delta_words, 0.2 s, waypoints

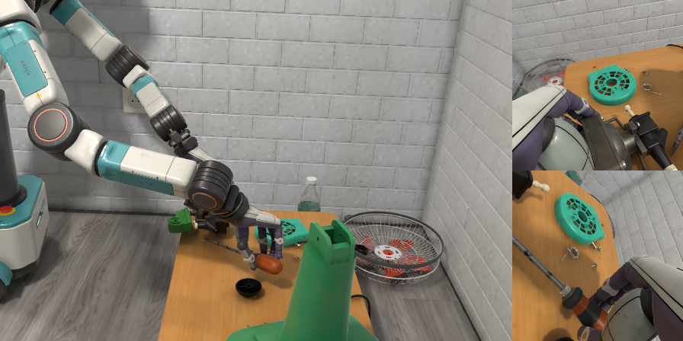R 37 630 940, 21 95 -22, 69 1 72, 23, tips 17 25 122, 22 62 123, 4 64 123, -12 63 119, -27 59 108. L -84 619 1170, 4 88 -47, -97 -7 -22, 72, tips 15 -4 123, 21 -92 122, 4 -92 123, -12 -90 120, -28 -85 106. Camera 951, 2 41 91, 100 -4 0

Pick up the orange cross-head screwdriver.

R left 16 up 5 near 22 cw 7 close 15t502543477i498472489m500486494r500493498l500500500 L left 1 down 2 tipaway 0 close 14t500453486i499531499m501516499r500507501l500500500
